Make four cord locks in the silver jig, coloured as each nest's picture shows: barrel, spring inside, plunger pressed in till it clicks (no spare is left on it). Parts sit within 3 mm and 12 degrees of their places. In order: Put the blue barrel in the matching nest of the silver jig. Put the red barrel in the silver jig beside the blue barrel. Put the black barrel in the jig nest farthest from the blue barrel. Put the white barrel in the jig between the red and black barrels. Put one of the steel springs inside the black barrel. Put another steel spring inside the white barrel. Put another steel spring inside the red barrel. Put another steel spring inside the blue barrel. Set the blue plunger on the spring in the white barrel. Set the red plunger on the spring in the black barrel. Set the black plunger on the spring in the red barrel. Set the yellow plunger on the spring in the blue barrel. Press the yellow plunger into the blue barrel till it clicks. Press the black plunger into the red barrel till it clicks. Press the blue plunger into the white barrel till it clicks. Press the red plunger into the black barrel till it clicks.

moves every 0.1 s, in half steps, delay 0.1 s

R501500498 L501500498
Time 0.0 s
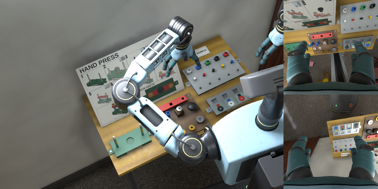C558 R597788465500600500404500471112t519434631i519566631m481566631r481434631e663729427 L508804467500600500595500530111t519566631i519434631m481434631r481566631e460760409

B499500505
B496500517
R499498496 L499498496 B492500533
B489500548
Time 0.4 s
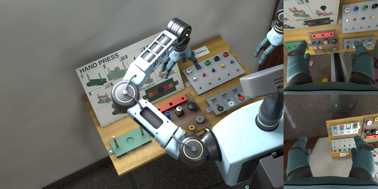C558 R594789465500600500406500467112t519434631i519566631m481566631r481434631e662729428 L505804465500600500594500533111t519566631i519434631m481434631r481566631e459760406

B487500559
B485500566
B484500568
B485500564
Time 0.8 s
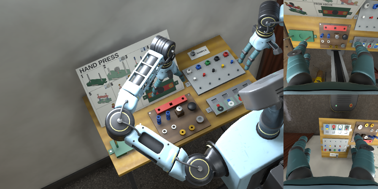C558 R577788461500600500413500451112t519434631i519566631m481566631r481434631e652729437 L490804444500600500587500550111t519566631i519434631m481434631r481566631e456759381

B487500557
B490500546
B493500531
B497500514
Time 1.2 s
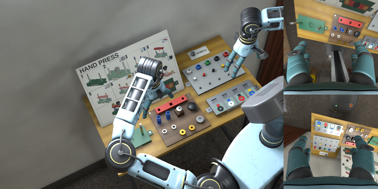C558 R564788456500600500421500438112t519434631i519566631m481566631r481434631e640729445 L480803427500600500579500562111t519566631i519434631m481434631r481566631e457760355

hold
hold
hold
hold
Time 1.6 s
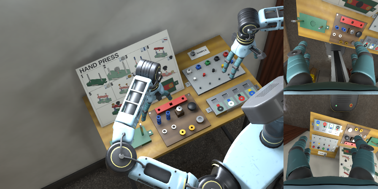C558 R562788456500600500423500436112t519434631i519566631m481566631r481434631e638729446 L479804424500600500577500564111t519566631i519434631m481434631r481566631e457760352

hold
hold
hold
hold
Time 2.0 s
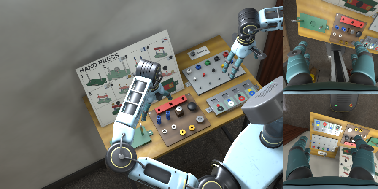C558 R562788455500600500423500436112t519434631i519566631m481566631r481434631e638729446 L479804424500600500577500564111t519566631i519434631m481434631r481566631e457759352

hold
hold
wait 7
Re496490492
Re492478478
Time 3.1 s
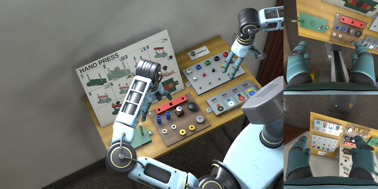C558 R562788455500600500423500436112t519434631i519566631m481566631r481434631e638729446 L479804424500600500577500564111t519566631i519434631m481434631r481566631e457760352

Rt500507500i500493500m500493500r500507500e491474473
R502504497500494503500t500512500i500488500m500488500r500512500
R504510501502486504500t500512500
R508520503502476507500t500511499i500489499m500489499r500511499e519524518
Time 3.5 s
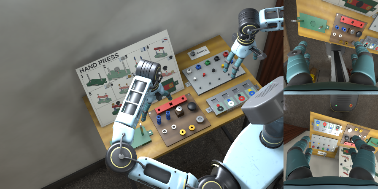C558 R562789455499600500424499435099t519443631i519558632m481558632r481442632e638726442 L479804424500600500577500564111t519566631i519434631m481434631r481566631e457760352

R508526506503466510500t500511500i500489500m500489500r500511500
R511536506503454515500t500511495i500489498m500489498r500511498
R514542508504446518500t500513488i500488491m500488491r500512491
R518552509505438519500t500517482i500487486m500487486r500513486
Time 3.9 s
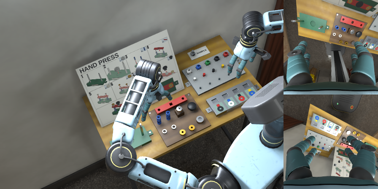C558 R564794457492600500440496420073t519456629i519546631m481546631r481454631e642731446 L479804424500600500577500564111t519566631i519434631m481434631r481566631e457759352

R521558512505434519500t500514485i500484483m500484483r500516483
R526568513507430521500t500511489i500487486m500487486r500513486
R530576516505428522500t500509494i500490490m500490490r500510490e560654527
R534582519505430522500i500491493m500491493r500509493e553710524
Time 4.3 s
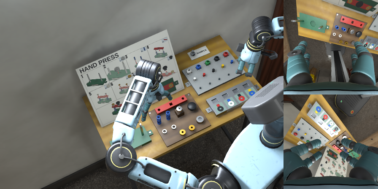C558 R567805459480598498477493403039t519473612i519529614m481529614r481471614e653747451 L479804424500600500577500564111t519566631i519434631m481434631r481566631e457759351

R532586520505434519500t500502498i500494496m500494496r500506496e528754509 Le500502503
R519594530506438518500t500502499i500498498m500498498r500502498e501722493
R507600543506444515500i500499499m500499499r500501499
R483590558506452512500t500501500i500499500m500499500r500501500e484556500
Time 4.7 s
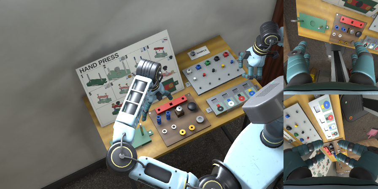C558 R571820464470595490518495402029t519478609i519523609m481523609r481477609e659786453 L480804424500600500577500564111t519566631i519434631m481434631r481566631e457760352

R457574568506460512500e457538525
R434556578505470509500e422560541
R418546581505480507500e394578544
R408540581
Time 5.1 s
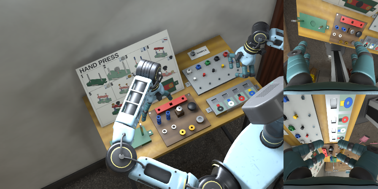C558 R563833476466593483541499409027t519478609i519522609m481522609r481478609e653798455 L479804424500600500577500564111t519566631i519434631m481434631r481566631e457760352

R404538580503496500500
R408538575
R413538572
R421538565
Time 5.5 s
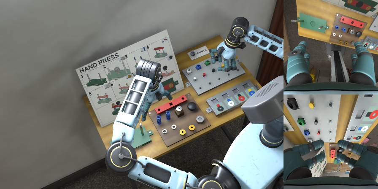C558 R547840490467593482545499411027t519478609i519522609m481522609r481478609e632809462 L479804424500600500577500564111t519566631i519434631m481434631r481566631e457760352

R427538557
R434538548
R442538541
R451536533
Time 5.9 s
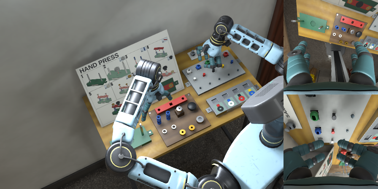C558 R534847499467593482545499411027t519478609i519522609m481522609r481478609e615810464 L479804424500600500577500564111t519566631i519434631m481434631r481566631e457760351

R459534523
R468532515
R474526513
R481520508
